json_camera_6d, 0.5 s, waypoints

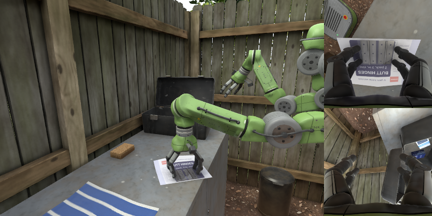R 422 -101 1210, -34 70 62, -74 21 -64, 99, tips 18 -58 147, 18 58 147, -18 58 147, -18 -58 146. L 86 240 736, 3 97 24, -98 7 -19, 77, tips 18 45 147, 18 -48 147, -18 -48 147, -18 44 147. Camera 427, -3 -97 -23
{"right": {"position": [0.422, -0.101, 1.210], "rotation": [0.579, 0.680, -0.450, -0.741, 0.209, -0.638], "gripper": 0.099, "thumb": [0.018, -0.058, 0.147], "index": [0.018, 0.058, 0.147], "middle": [-0.018, 0.058, 0.147], "ring": [-0.018, -0.058, 0.146]}, "left": {"position": [0.086, 0.240, 0.736], "rotation": [0.201, 0.225, -0.953, -0.979, 0.073, -0.190], "gripper": 0.077, "thumb": [0.018, 0.045, 0.147], "index": [0.018, -0.048, 0.147], "middle": [-0.018, -0.048, 0.147], "ring": [-0.018, 0.044, 0.147]}}

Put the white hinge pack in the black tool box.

{"right": {"position": [0.421, -0.101, 1.210], "rotation": [0.580, 0.679, -0.450, -0.741, 0.210, -0.638], "gripper": 0.099, "thumb": [0.018, -0.058, 0.147], "index": [0.018, 0.058, 0.147], "middle": [-0.018, 0.058, 0.147], "ring": [-0.018, -0.058, 0.146]}, "left": {"position": [0.083, 0.211, 0.734], "rotation": [0.211, 0.223, -0.952, -0.977, 0.078, -0.198], "gripper": 0.059, "thumb": [0.018, 0.036, 0.146], "index": [0.018, -0.030, 0.146], "middle": [-0.018, -0.031, 0.146], "ring": [-0.018, 0.028, 0.145]}}
